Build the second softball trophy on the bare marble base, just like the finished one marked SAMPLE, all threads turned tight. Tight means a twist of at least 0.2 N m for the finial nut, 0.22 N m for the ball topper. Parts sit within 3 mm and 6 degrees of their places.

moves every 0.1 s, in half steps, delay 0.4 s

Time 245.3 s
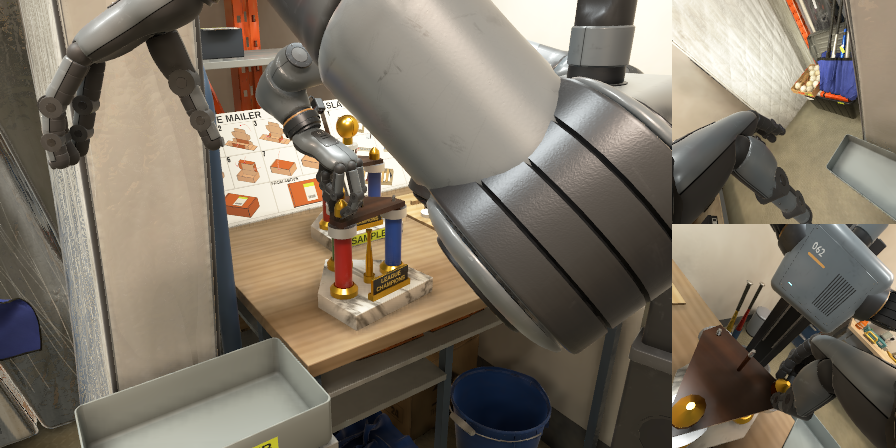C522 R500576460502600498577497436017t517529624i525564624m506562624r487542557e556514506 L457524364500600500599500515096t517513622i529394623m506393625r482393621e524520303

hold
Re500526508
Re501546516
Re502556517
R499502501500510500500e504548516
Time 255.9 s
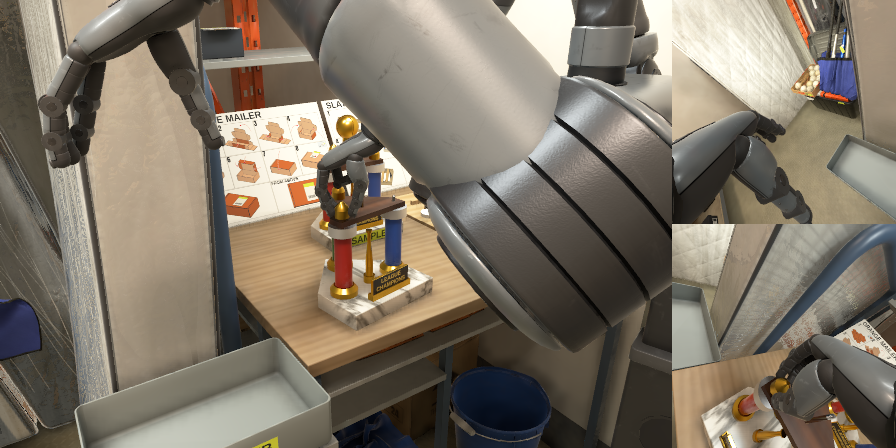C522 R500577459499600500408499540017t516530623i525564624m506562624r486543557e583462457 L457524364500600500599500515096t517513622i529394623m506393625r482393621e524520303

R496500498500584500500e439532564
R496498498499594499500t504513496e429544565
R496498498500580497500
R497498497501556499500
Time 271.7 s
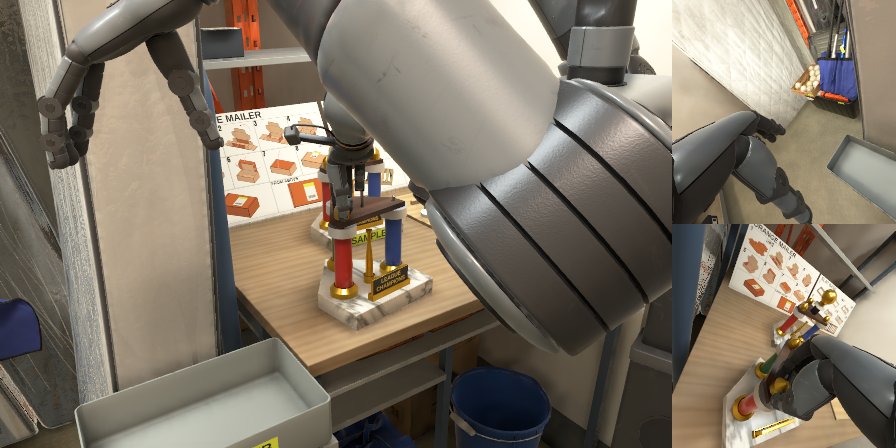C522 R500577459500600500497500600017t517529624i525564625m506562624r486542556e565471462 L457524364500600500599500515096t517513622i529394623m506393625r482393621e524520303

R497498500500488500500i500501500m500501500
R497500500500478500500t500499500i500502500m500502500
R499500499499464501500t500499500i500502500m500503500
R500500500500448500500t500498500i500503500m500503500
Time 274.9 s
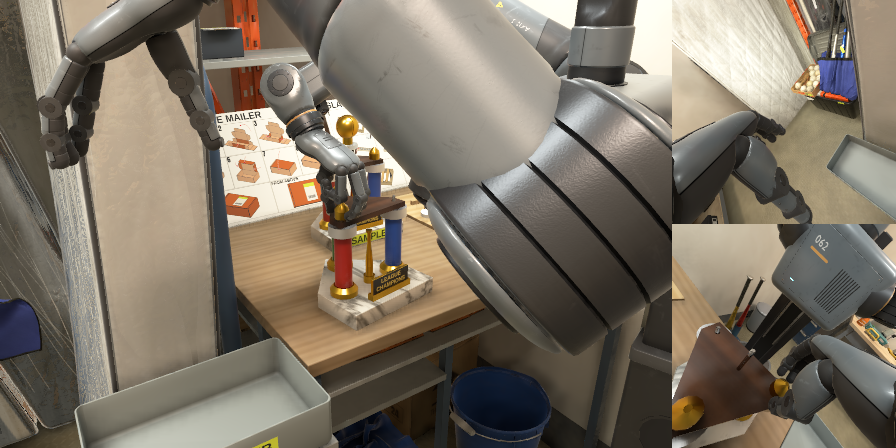C522 R500577460499600500577500436031t517523624i526571625m506570625r487540567e555497495 L457524364500600500599500515096t517513622i529394623m506393625r482393621e524520303

Rt500499500i500496500m500495500
Ri500495500m500495500
Ri500500501m500498500
Rt500508498i500499499m500499499
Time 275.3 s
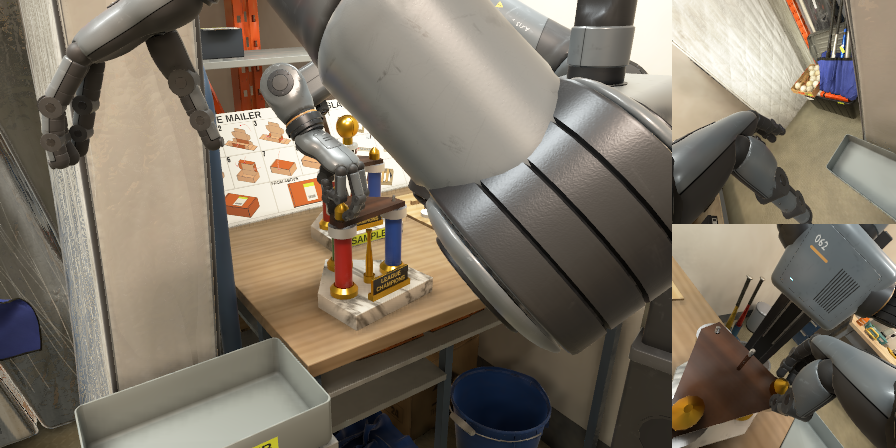C522 R500577460499600500576500435023t517527624i525568625m506566625r487540567e555497495 L457524364500600500599500515096t517513622i529394623m506393625r482393621e524520303

Rt501514497i500497499m500498498r500500497
Rt501517496i500494498m500496498
R500500500500504500500t501514497m500495498r500500497
R503500500500524500500i499493498m500494498r500500497
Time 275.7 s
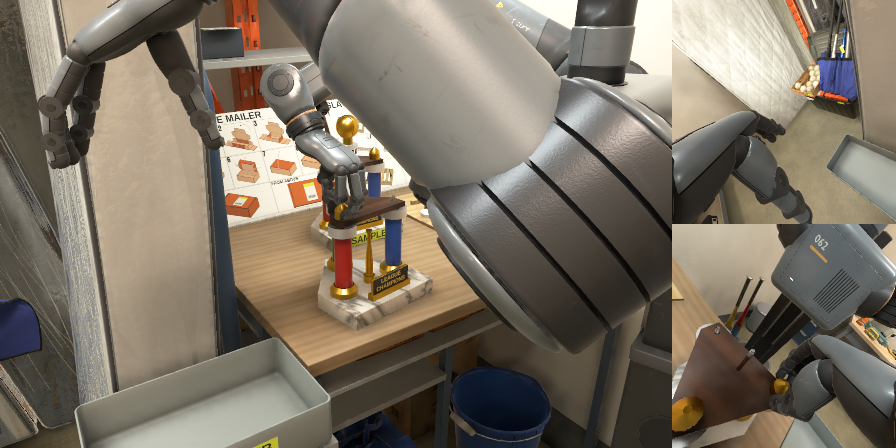C522 R500577460499600500576500435021t517526624i525565625m506562625r487540567e555497495 L457524364500600500599500515096t517513622i529394623m506393625r482393621e524520303

R503500500500548500500r500500497
R503500500499574501500r500500497
R503500500499594501500r500500497e565476538
R503500500497604500500
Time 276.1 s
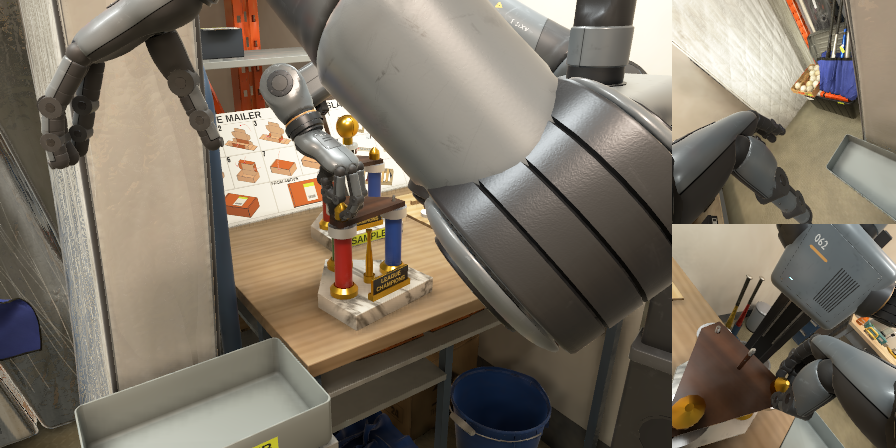C522 R499577460499600500576500435017t517530623i525565625m506563624r487540564e555497495 L457524364500600500599500515096t517513622i529394623m506393625r482393621e524520303

R503500500500606500500t503513496r500501497
R501500499500606500500
R501500499499606501500e574460500
R501500499499606501500r500501499
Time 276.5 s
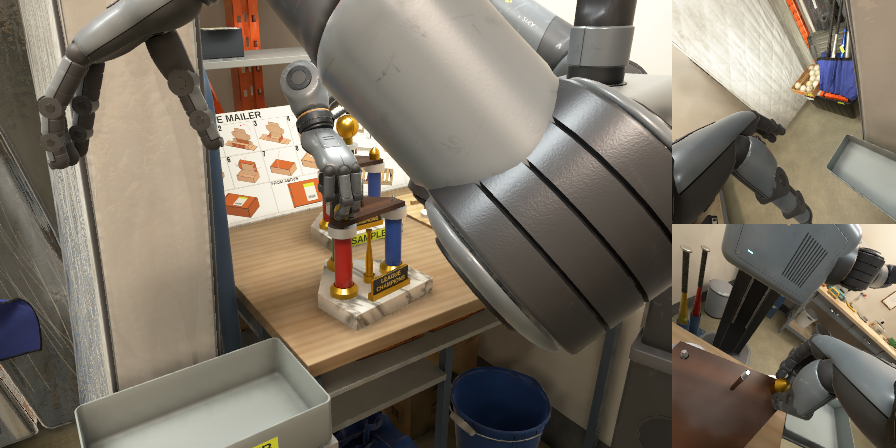C522 R500577460499600500533500406017t516530624i525564624m506562624r487540560e565494501 L457524364500600500599500515096t517513622i529394623m506393625r482393621e524520303

R502500496500606500500
R502500496500606500500
R500500494500604500500
R500500494501606499500
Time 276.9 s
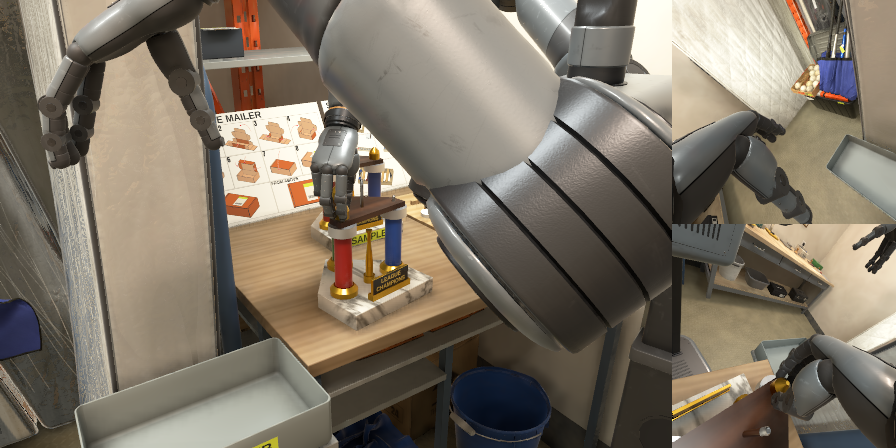C522 R500577460499600500456499410017t516530623i525564624m506562624r487541557e581486505 L457524364500600500599500515096t517513622i529394623m506393625r482393621e524520303

R499500496503602500500
R499500496503582500500
R500500497503562500500
R499498499503552500500
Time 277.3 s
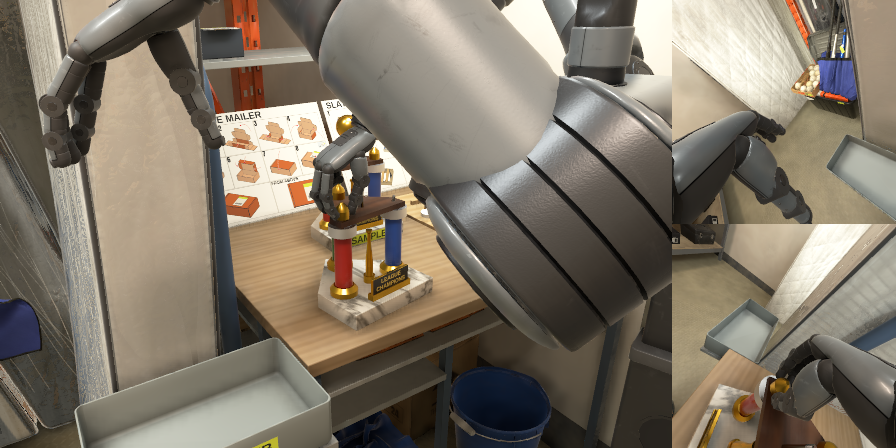C522 R500577460499600499405499467017t516529623i525564624m506562624r487542557e588474493 L457524365500600500599500515096t517513622i529394623m506393625r482393621e524520303

R496498498501548501500t505513497r500501500e488492408
R496498498501552501500e486502450
R496498498500558500500e481506477
R496500498501560499500e473510503
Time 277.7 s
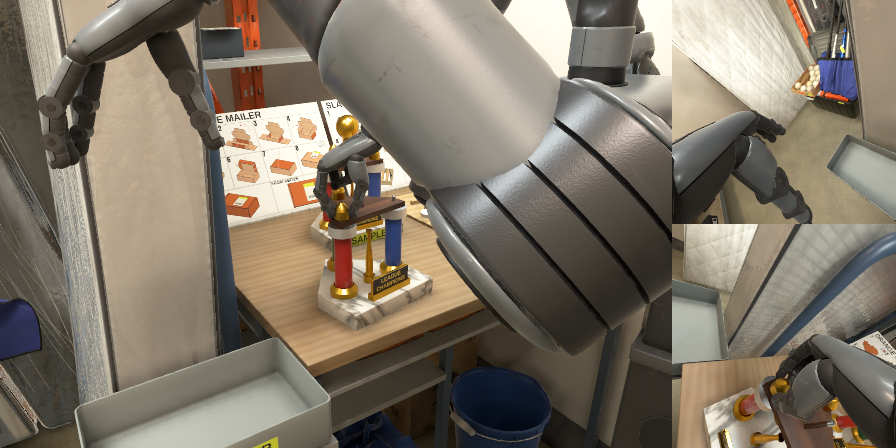C522 R500577459499600499404499529017t516529623i525564624m506562624r487542557e583463465 L457524364500600500599500515096t517513622i529394623m506393625r482393621e524520303

R496500496501568499500e459518538
R494500497501586499500e438534565
R496500498499590499500e430542562
R496500498499578499500
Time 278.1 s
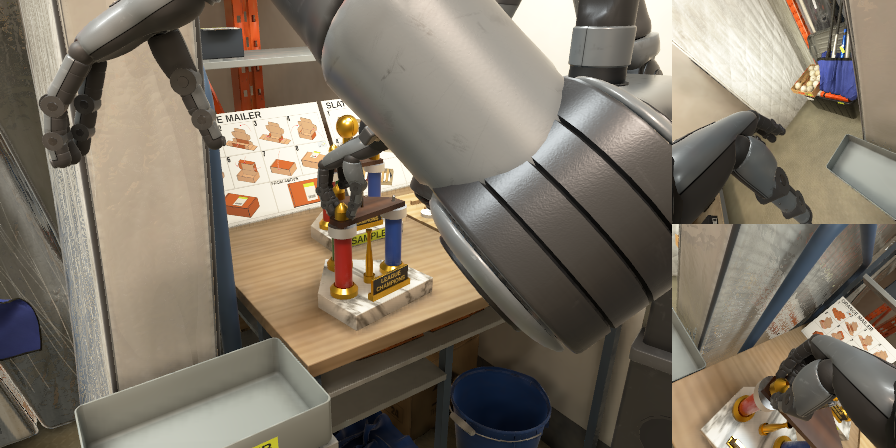C522 R500577459498600499420499559017t517529624i525564624m506561624r486543557e580462452 L458524364500600500599500515096t517513622i529394623m506393625r482393621e524520303

R497500497501554499500
R497500497501526499500
R496500498500508500500
R497500500
